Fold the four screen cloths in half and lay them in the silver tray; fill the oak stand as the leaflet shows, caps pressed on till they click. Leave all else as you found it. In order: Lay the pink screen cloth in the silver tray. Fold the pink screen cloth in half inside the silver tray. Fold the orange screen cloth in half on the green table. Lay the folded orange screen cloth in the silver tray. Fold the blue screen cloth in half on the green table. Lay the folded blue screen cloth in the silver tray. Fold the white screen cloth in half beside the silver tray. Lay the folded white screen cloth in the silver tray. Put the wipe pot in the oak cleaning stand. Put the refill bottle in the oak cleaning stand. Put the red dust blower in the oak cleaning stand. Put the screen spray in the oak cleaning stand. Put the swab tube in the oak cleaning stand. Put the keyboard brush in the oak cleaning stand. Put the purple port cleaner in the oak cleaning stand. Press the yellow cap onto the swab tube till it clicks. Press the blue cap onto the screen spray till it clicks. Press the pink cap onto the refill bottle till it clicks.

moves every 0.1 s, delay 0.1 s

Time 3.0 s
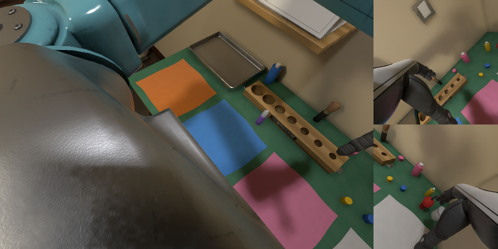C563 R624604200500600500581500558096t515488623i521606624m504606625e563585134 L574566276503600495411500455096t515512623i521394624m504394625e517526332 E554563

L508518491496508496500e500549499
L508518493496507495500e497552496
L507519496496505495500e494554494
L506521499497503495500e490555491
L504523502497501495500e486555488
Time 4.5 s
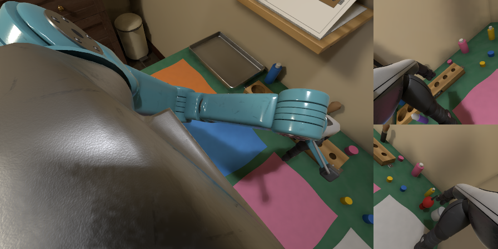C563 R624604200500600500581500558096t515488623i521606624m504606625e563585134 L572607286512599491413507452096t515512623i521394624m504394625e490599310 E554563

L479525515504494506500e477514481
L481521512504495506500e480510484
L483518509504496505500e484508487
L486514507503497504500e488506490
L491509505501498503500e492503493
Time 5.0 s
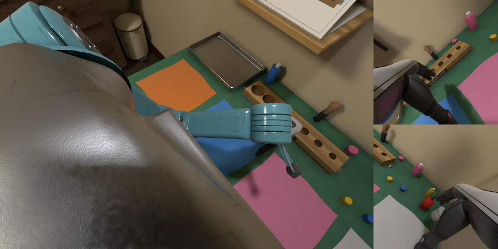C563 R624604200500600500581500558096t515488623i521606624m504606625e563585134 L560619294503600499417502444096t515512623i521394624m504394625e478606301 E554563

L496504502
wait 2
L500500500
hold
R500501500
R498505503500500501500
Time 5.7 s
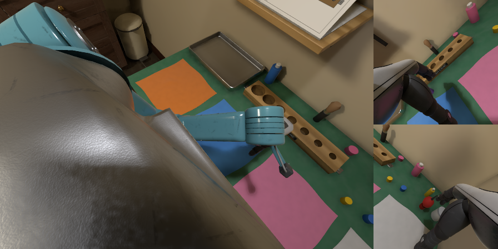C563 R624604200500600500581500558096t515488623i521606624m504606625e563585134 L558622295500600499418500442096t515512623i521394624m504394625e475607299 E554563

R494513508499501502500e498508507
R489521515498502503500e497514514
R484527523498503504500e495519520
R479530531498502504500e494522526
R474530540498501503500e493524532
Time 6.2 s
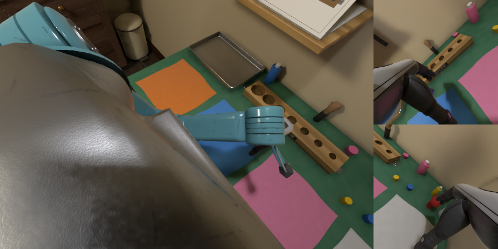C563 R619613206496600498583505556096t515488623i521606624m504606625e562591140 L558622295500600500418500442096t515512623i521394624m504394625e475607299 E554563

R469527547498501503500e493525537
R465521553499500501500
R463513556500499499500
R463505555501498498500
R464498551502498497500
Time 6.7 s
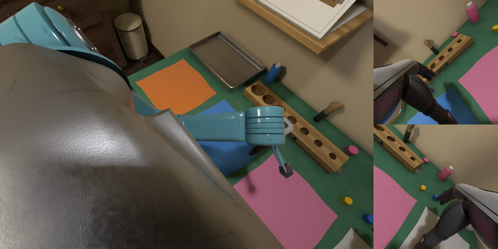C563 R603625231493600495583509555096t515488623i521606624m504606625e558603159 L558622295500600500418500442096t515512623i521394624m504394625e475607299 E554563

R468494545503498496500
R473491536504498496500e495506526
R480492526503498497500e498503518
R488495515502499498500e498501511
R495498506
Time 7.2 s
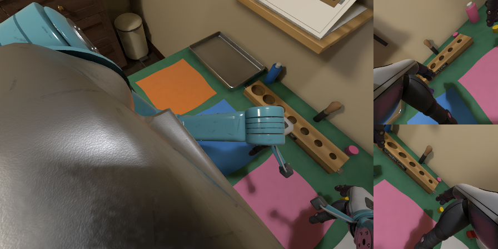C563 R587622253499600499582501558096t515488623i521606624m504606625e555607176 L558622295500600499418500442096t515512623i521394624m504394625e475607299 E554563

hold
hold
hold
hold
B498497500
B490488500
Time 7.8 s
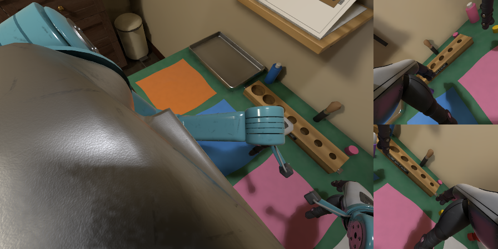C563 R586622255500600500581500558096t515488623i521606624m504606625e554608177 L558622295500600499418500442096t515512623i521394624m504394625e475607299 E554563

L500499499501500500500 B480477500
B473468500
B471466499
B475471499
B484481500
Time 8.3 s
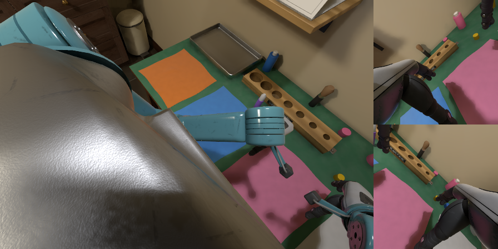C563 R586622255500600500581500558096t515488623i521606624m504606625e555608180 L558621295500600500418500442096t515512623i521394624m504394625e476607302 E554563

hold
hold
hold
hold
hold
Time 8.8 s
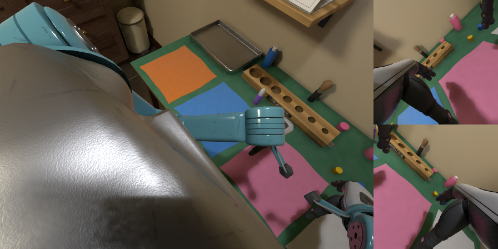C564 R586622255500600500581500558096t515488623i521606624m504606625e554608177 L558622295500600500418500442096t515512623i521394624m504394625e476607299 E554563

hold
hold
hold
hold
E489499
E464497
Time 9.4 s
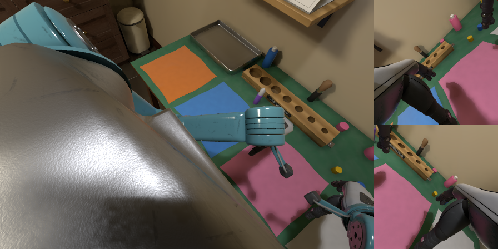C563 R586622255500600500581500558096t515488623i521606624m504606625e554608177 L558622295500600500418500442096t515512623i521394624m504394625e476607300 E554563

E431493
E399490
E377487
E368486
E373487
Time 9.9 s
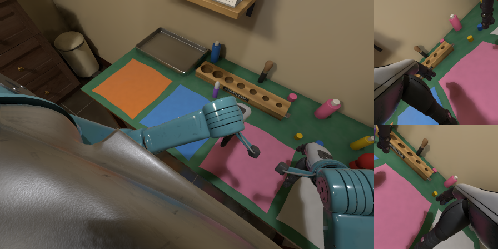C561 R570622286500600500553500585096t515488623i521606624m504606625e571608202 L529622312500600500447500415096t515512623i521394624m504394625e451608285 E532561

E393489
E425492
hold
hold
hold
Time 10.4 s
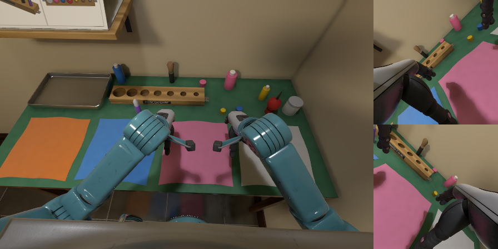C558 R532623314500600500502500600096t515488623i521606624m504606625e575610242 L483623315500600500497500400096t515512623i521394624m504394625e430609252 E501557

hold
hold
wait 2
R500503500t500501500i500499500 L500503500t500499500i500501500
R500507500t500507502i500496501m500497500 L500507500t500493502i500504501m500503500
R500511500t500501501i500499501m500498500 L500511500t500499500i500501500m500502500
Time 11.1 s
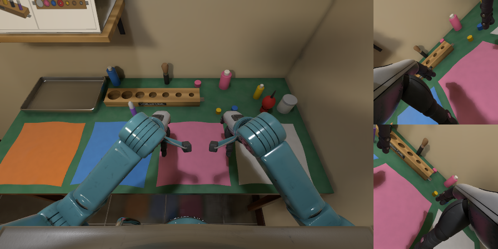C558 R530624315500600500500500600096t515489623i521604625m504606625e575610244 L482624315500600500499500400096t515511623i521396625m504394625e430609251 E500557

R500513500t500505501i500495501m500495500 L499513499t500495501i500505501m500505500
R500514500t500504500i500495500m500495500 L499514499m500505500
R499515500t500505501i500497500m500495500 L500516500t500494500i500507500m500505500
R499517500t500503500i500500499m500495500 L500517500m500505500
R500518499i500497499m500495500 L499518500t500495501i500503501m500502500
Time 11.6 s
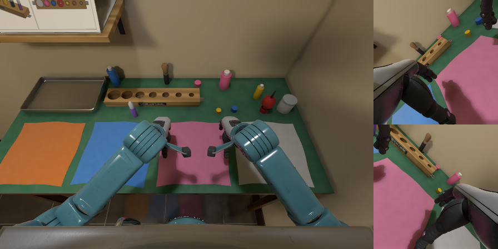C558 R530632315500600500500500600089t515495624i521598626m504599625e576610240 L481632315500600500499500400086t515503624i521404625m504401625e428610248 E500557

R500518499i500496500m500495500 L499518500t500482501i500511501m500508500
R500518500t500495499i500495500m500495500 L499517500t500495500i500505500m500505500
R500517500i500495500m500495500 L499516500t500500499i500500499m500505500
R500515500t500508501i500494500m500498500 L500515500t500502499i500498499
R500512500t500502500i500499500m500498500 L500513500t500487500i500508500m500506500
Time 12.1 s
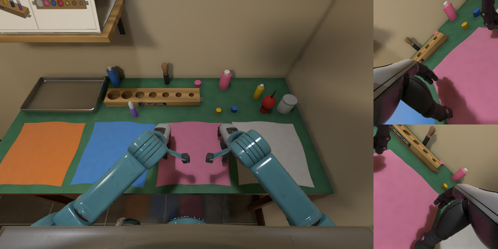C558 R530641315500600500500500600084t515492624i521591625m504591625e577610237 L481641315500600500499500400071t515495625i521409626m504408625e427611244 E500557

R500511500t500506499i500495500m500495500 L500511499t500497500i500504500m500504500
R500508500t500507499i500495500 L500508499t500499500i500504500m500505500
R500505500t500510500m500495500 L500505500t500497499i500504500
Rt500505501i500496500 Lt500490499i500507500m500503500
Rt500515500i500488499m500493499 Lt500502500i500499500m500501500
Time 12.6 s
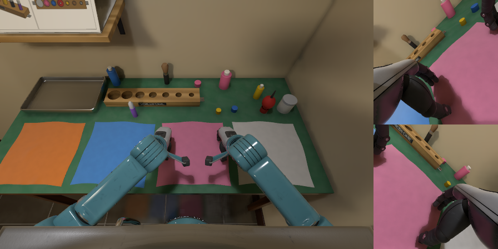C558 R530646315500600500500500600065t515506625i521585625m504585625e577610235 L481645315500600500499500400056t515487624i521417626m504415625e426611243 E500557

Rt500502500i501500500m500499500 L500500500i500497500
Rt500500499i500504500
R500500500
R500501500 L500501500
R500503500 L500502500
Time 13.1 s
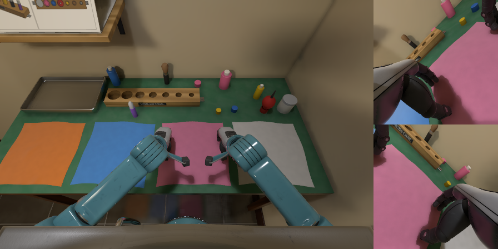C558 R530646315500600500500500600060t515509624i521584625m504584625e577610235 L481646315500600500499500400060t515491625i521416626m504416625e426611243 E500557

R500504500 L500504500
R499504500 L500504500
R499504500 L500504500
R500504500 L500504500
R500503500 L500504500
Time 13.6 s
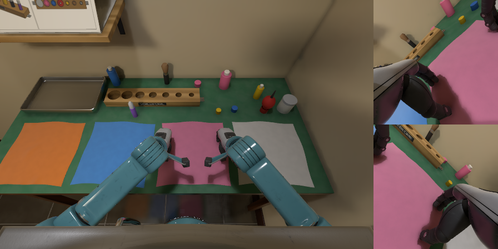C558 R530648315500600500500500600060t515509624i521584625m504584625e577610235 L481647315500600500499500400060t515491625i521416626m504416625e426611242 E500557

R500502500
R500502500m500501500
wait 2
R500502499500500500500 L500502500
R500502499501500500500 L500502500501499500500
hold
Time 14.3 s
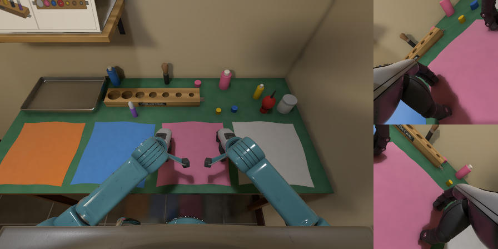C558 R530648315500600501500499600060t515509624i521584625m504584625e576611235 L481648315500600501500501400060t515491625i521416626m504416625e426611242 E500557

R501502500501500500500 L500502499501500500500
Rt500502500i500498500m500498500 Lt500498500i500502500m500502500
Rt500506500i500497500 Lt500494500i500504500
Rt500511500i500494500m500497500 Lt501487499i500508499m500504499
Rt500502500i500499500m500499500 Lt501483498i500509499m500505499
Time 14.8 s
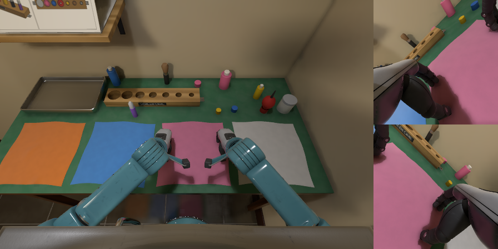C558 R530648315500600502500498600058t515510624i521582625m504583625e577611234 L481648315500600502500502400057t515490624i521419626m504417625e426611242 E500557

Ri500501500 Lt501487499m500505500
Ri501500500
Rt500506500i500496500m500499500 Lt500498500i500499500m500501500
Rt501511500i500493500m500497500 Lt500503500i500495500m500498500
Rt501515499i499492499m500496499 Lt500506501i500494501m500497501
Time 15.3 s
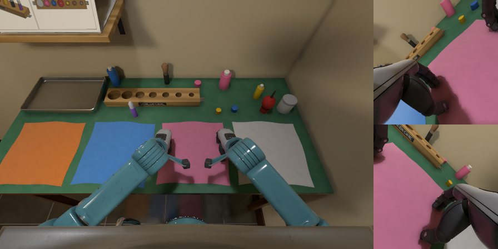C558 R530648315500600501500499600055t515510624i521579625m504581625e577611234 L481648315500600502500502400041t515480624i521425625m504423625e426611242 E500557

Rt501513499 Lt500507501i500495501
Rt499500500i500506500m500501500 Lt500507500
Rt500496500 Lt500507500m500499500
Lt500507501
Rt500496500 Lt500506501
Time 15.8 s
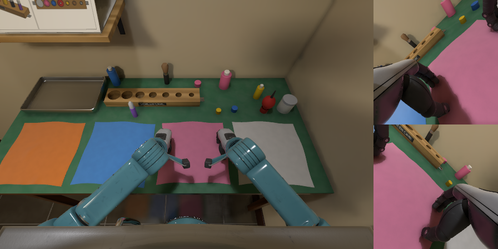C558 R530648315500600502500498600050t515515624i521579625m504580625e577610234 L481648315500600502500502400050t515485624i521420626m504420625e426611241 E500557

Lt500507501
Rt499496501 Lt500507500
R500500500 L500500500
hold
Lt501505500
Lt500499500
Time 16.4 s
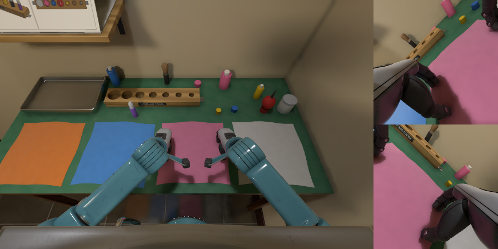C558 R530648315500600502500498600053t515512625i521580625m504580625e577611234 L481648315500600502500502400057t515491625i521420626m504419626e426611242 E500557

Lt500496500
Rt500501499i500499500 L500501500
R500503499t500505499i500496500m500499500 Lt500494499i500505499m500503499
Rt500503500i500497501m500497501 L499502500t501486499i500511499m500506499
Rt501507500i500496500m500498500 Lt502476496i500517497m500510498
Rt500501500i501500500m500499500 Lt501479497m500509499
Rt500502500i500501500 Lt499506501i500492501m500497501
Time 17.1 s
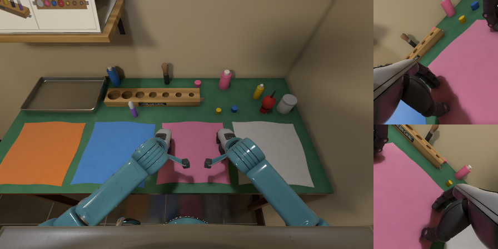C558 R530648315500600502500498600048t515515624i521577626m504578625e577611234 L481648315500600502500502400035t516478624i521431624m504425624e426611242 E500557

Lt499516502i500486502m500493501
Rt500501500i500499500 Lt499516502i500488502m500492501
Rt501505500i500496500m500499500 Lt500512501
Rt501509499i500494499m500498499 Lt500509500m500499500
R500500500500500500500 L500500500t500509500
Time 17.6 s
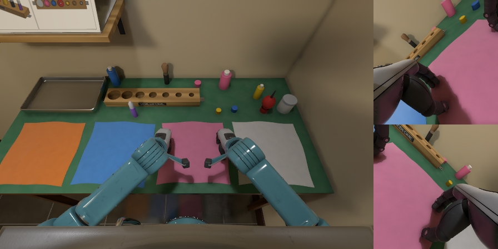C558 R530648315500600501500499600048t515514624i521576625m504578625e577611234 L481648316500600502500502400045t515481624i521422625m504421625e426611242 E500557

Rt501509499i500497499m500497500
Rt500506500i500498500 Lt500505501
Rt500504500i500497500m500497500 Lt500502501
Rt500503500i500497500m500497500
Rt499495501i500505501m500501501 Lt500500501
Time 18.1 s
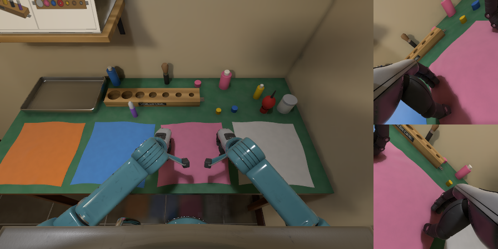C558 R530648315500600501500499600033t516524624i521570625m504574625e577611234 L481648315500600502500502400052t515489625i521422626m504421625e426611242 E500557

Rt499491501i500509501m500505501 Lt500499500
hold
Rt500494500 Lt500498499
Rt500495500i500501500
Lt500498500
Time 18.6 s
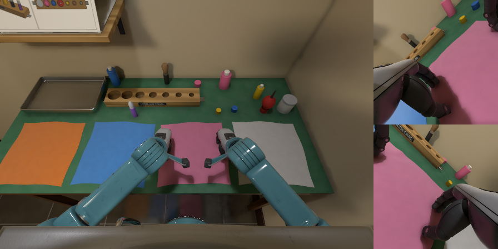C558 R530648315500600501500499600045t515518624i521577625m504577626e577611234 L481648315500600502500502400051t515488625i521422626m504421625e426611242 E500557

Lt500498500
R500500500t500501500i500499500m500499500 Lt500499500i500498500m500498500
R500498500t501511499i500494499m500496499 L500498500
R500496500499500500500t502520497i500488498m500494498 L500496500499500500500
R500495501t502524495i500485497m500492498 L501495500
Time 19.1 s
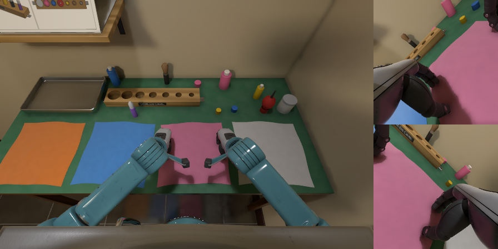C558 R530647315500600501500499600039t515521624i521574625m504575625e577611234 L481647315500600502500502400052t515487624i521420626m504420625e426611242 E500557

R500495501t501516496i500490498 L501496500499500500500t500502500i500498500m500498500
Rt500501500i500501500m500499500 L500497499
Rt499486503i500509502m500504501 L500498499t500504500i500497500m500497500
R500499500t498475504i500517503m500511502 L500500498t500504500i500497500m500497500
Rt499486503i500507502m500503502 L500500498i500497500m500497500
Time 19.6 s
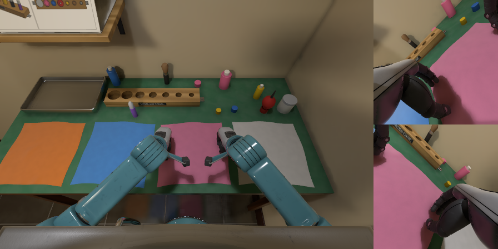C558 R530646315500600500500500600026t516530623i521569624m504572624e576611235 L481646315500600500500500400057t515489624i521417626m504417625e426611242 E500557

Rt499489501i500507501m500505501 Lt500504500i500496500m500497500
Rt500497500i500501500m500501500 L500500499m500497500
Rt500493500i500507500m500507500 L500500499t500504500i500496500m500496500
Rt500489500i500511500m500511500 L500500499
Rt500489500i500511500m500511500
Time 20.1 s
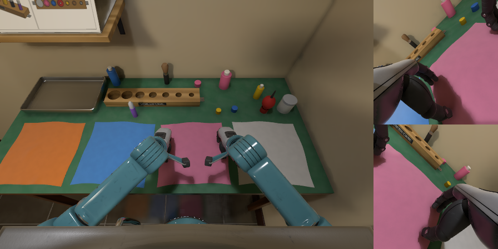C558 R530646315500600500500500600052t515513624i521580626m504581626e576610235 L481646314500600501500501400068t515494624i521412626m504412625e426611242 E500557

hold
hold
hold
hold
R500502501 L500502500
R500504501 L500504499
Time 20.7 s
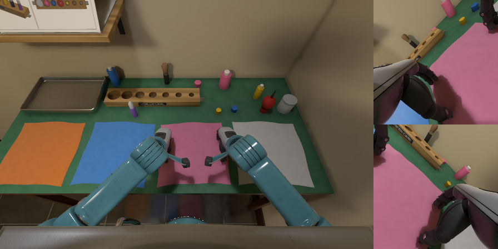C558 R530646315500600500500500600070t515504624i521589626m504590626e576610235 L481646314500600500500500400069t515495624i521411626m504411625e426611242 E500557

R500506500501500500500 L500506499501500500500
R500507500 L500507499
R500506500501500500500 L500506498
R500504500 L500504499501500500500
hold
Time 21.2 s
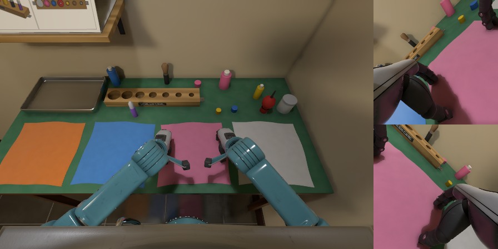C558 R530648316500600502500498600071t515504624i521589626m504589625e576611234 L481648314500600502500502400069t514495624i521411626m504411625e426611241 E500557

Lt501501500
Rt501501500
Ri500502500 Lt501498500m500501500
Rt501509500i500497500m500497500 Lt501493500i500503500m500502500
Rt501517500i500491500m500495500 Lt501498500i499500500m500501500
Rt501523499i500487500m500492499 Lt501493500i500504500m500502500
Rt502529497i500485499m500489499 Lt501486500i500508500m500505500
